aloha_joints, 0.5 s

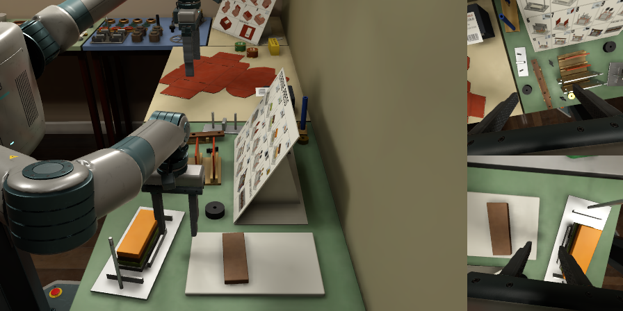R joints 97 36 -105 119 -90 78 -7, 515 -147 84, -1 0 -100, -100 3 1, 63. L joints 121 62 -101 117 110 -98 55, 493 348 290, 0 0 -100, 0 -100 0, 128. Torso joints 724. Base. Camera 694 -874 758, -6 84 -54, 100 6 -1
[2.105, 1.077, -1.756, 2.033, 1.923, -1.713, 0.959, 1.00, 1.692, 0.634, -1.829, 2.073, -1.571, 1.364, -0.119, 0.49, 0.724, 0.000, 0.000, 0.000]

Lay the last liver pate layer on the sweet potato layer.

[2.107, 1.077, -1.755, 2.033, 1.925, -1.716, 0.959, 1.00, 1.628, 0.558, -1.814, 1.657, -1.542, 1.357, -0.587, 0.49, 0.723, 0.000, 0.000, 0.000]
